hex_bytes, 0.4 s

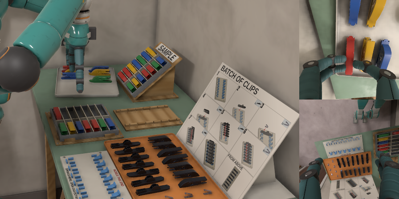R -166 432 1132, 0 100 0, -20 0 98, 126, tips 0 -75 146, 12 74 147, -12 74 147. L -325 714 1991, 0 100 0, 19 0 -98, 13, tips 0 16 130, 12 -14 131, -12 -14 131. Base. Camera 1545, 2 40 92, 100 -5 0

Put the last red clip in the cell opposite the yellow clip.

8008008008008008000008008008008008008008008008007E48E464D8038038B5FFF8007E77F18008127F38008137F7800800800
